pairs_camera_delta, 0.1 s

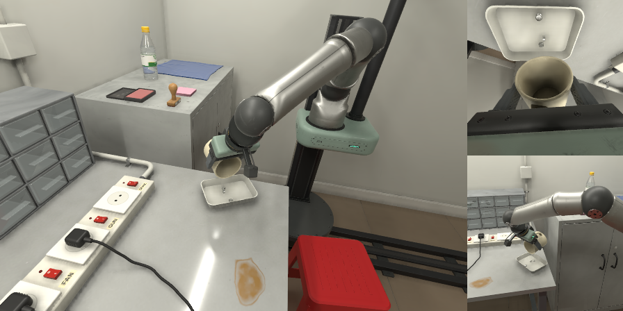R -26 15 663, -30 41 86, -90 18 -40, 79. Camera 482, 7 -84 -55

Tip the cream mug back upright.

position x=-4 y=-15 z=-5 rotation rx=-13.1 ry=+6.7 rz=-1.8 grip=-10
